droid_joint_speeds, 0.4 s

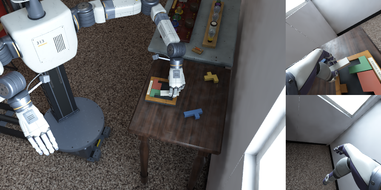R joints 91 45 -54 96 -114 100 -139, 599 -245 334, 0 0 -100, 100 0 0, 96, tips 15 -12 123, 21 106 124, 4 106 125, -13 107 122, -28 104 102. L joints 91 72 -103 90 107 -44 -27, 572 391 66, 0 -1 -100, -80 59 -1, 18, tips 15 -29 124, 24 -62 125, 7 -63 125, -10 -43 56, -22 -41 51. Torso joints 625. Camera 1203 -284 1209, -49 38 -79, 61 79 0

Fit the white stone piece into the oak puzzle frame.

[0.00, 0.00, 0.00, 0.00, 0.00, 0.00, 0.00, 0.00, 0.000, 0.000, 0.000, 0.000, 0.000, 0.000, 0.000, 0.000, 0.000, 0.000, 0.000, 0.000, 0.000, 0.000, 0.000, -0.09, -0.05, 0.06, -0.02, 0.31, -0.16, -0.62, 0.96, 0.002, 0.000, 0.002, 0.000, 0.000, 0.000, 0.000, 0.000, 0.000, 0.000, 0.000, 0.000, 0.000, 0.000, 0.000, -0.001]
